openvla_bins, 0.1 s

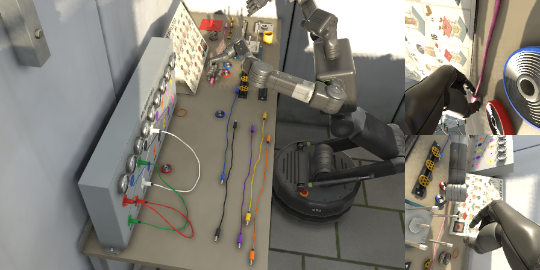R 244 -614 1941, -47 35 81, -57 58 -58, 8, tips 15 30 124, 15 63 125, 6 43 74, -10 40 66, -21 39 60. L 50 -285 1936, -17 98 -7, 98 16 -8, 8, tips 13 -30 124, 15 -64 125, 7 -44 74, -10 -41 66, -21 -39 59. Base. Camera 1182, 0 -71 -71

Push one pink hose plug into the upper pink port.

128 128 128 128 128 128 21 128 128 128 128 128 128 128 128 128 128 128 128 128 128 128 128 127 127 128 128 128 13 128 124 128 129 132 128 128 128 128 128 128 128 128 128 128 128 128 128
